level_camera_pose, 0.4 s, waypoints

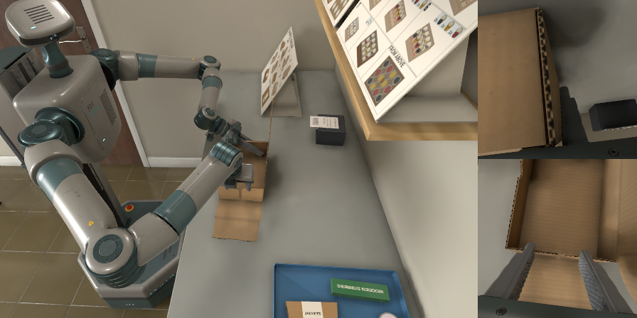R -42 762 670, 7 91 41, 99 -1 -15, 64. L 45 819 903, 80 60 -11, 14 0 99, 9. Base. Camera 845, -3 69 72, 100 5 0
R490691418507591541599499485064 L511705476580560489514500599009 B500500500

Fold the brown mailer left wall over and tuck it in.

R490693418506591540599500485065 L513707477582557492514494599044
